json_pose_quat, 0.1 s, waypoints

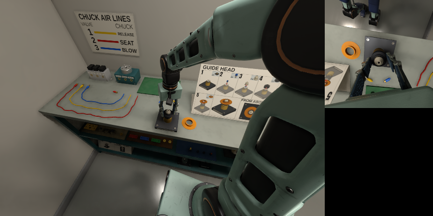R 356 259 95, 1 0 -100, -53 85 0, 53. Base. Camera -7 161 568, 61 22 -76, 34 -94 0
{"arm": {"position": [0.356, 0.259, 0.095], "rotation": [0.003, -0.276, 0.961, 0.001], "gripper": 0.053}, "base": [0.000, 0.000, 0.000]}

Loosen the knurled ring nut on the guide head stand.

{"arm": {"position": [0.356, 0.259, 0.094], "rotation": [0.003, -0.325, 0.946, -0.003], "gripper": 0.039}, "base": [0.001, 0.001, 0.000]}
